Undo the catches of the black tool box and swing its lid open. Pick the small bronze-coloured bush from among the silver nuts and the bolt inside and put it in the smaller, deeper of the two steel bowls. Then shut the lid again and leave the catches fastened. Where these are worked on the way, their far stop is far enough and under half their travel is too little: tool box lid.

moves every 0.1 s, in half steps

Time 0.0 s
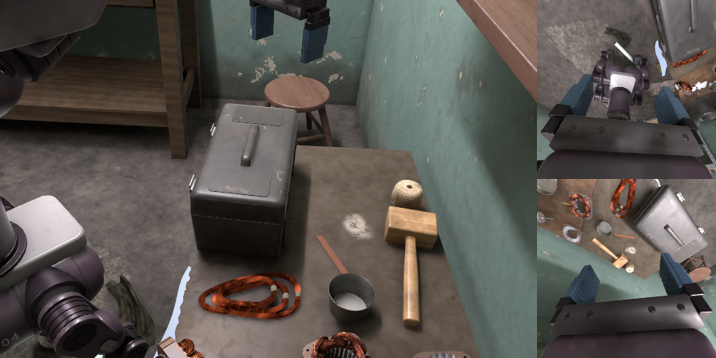C539 R511582427499600500432500573094e474509353 L435588509500600501568500427094e385554579

R500500500500500500461
R500516510504506503500e519520496 L490484512
R501540527507518503500e546548495 L472458529
R501560539511526506500e559560501 L462444540
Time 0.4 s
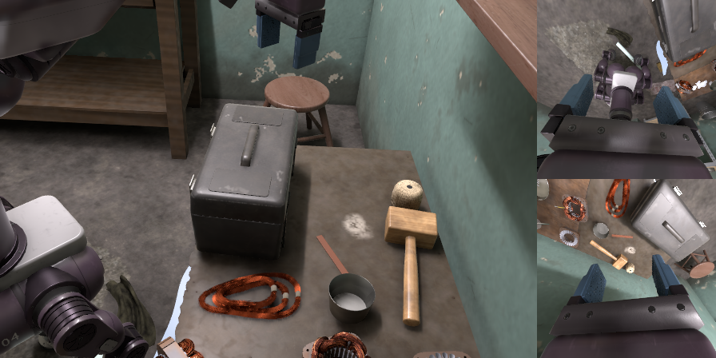C539 R511588431497600504438496579065e479514352 L431582513500600501568500427094e381551581

R501570547515530509500 L461444541
R500574551517534509500 L472460531
R500576553517534509500 L487482514
R502576551515534507500
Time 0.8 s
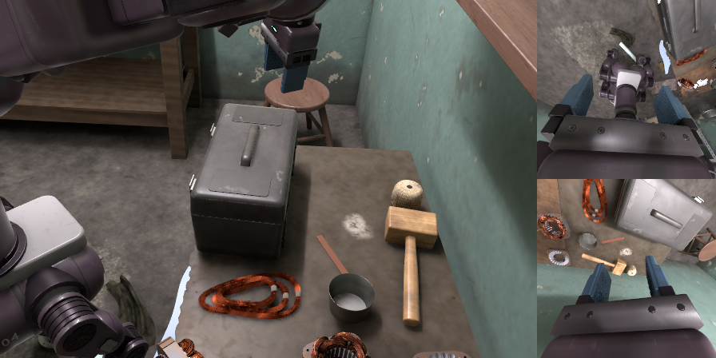C539 R511604442493598516460483590055e493530354 L426576518500600501568500427094e372547584

R502576551515534507500
R502574553517534509500
R502574553517534509500
R500576555513534507500e530604522
